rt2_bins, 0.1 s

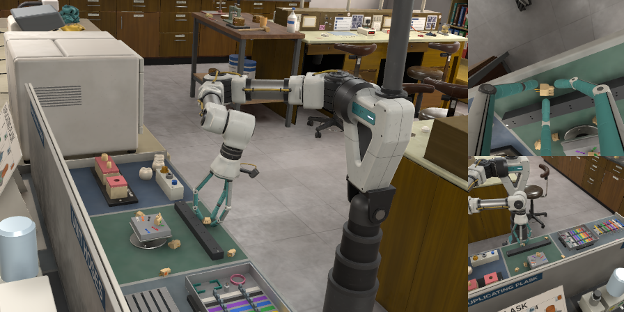R 492 -57 17, 21 -6 -98, 70 70 11, 34, tips 0 -23 200, 21 12 200, -20 12 200. Base. Camera 925 1221 784, -33 -86 -39, -94 33 8

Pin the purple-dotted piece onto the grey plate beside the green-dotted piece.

0 128 128 127 128 128 128 205 128 128 128 128 128 128 128 128 128 128 128 128
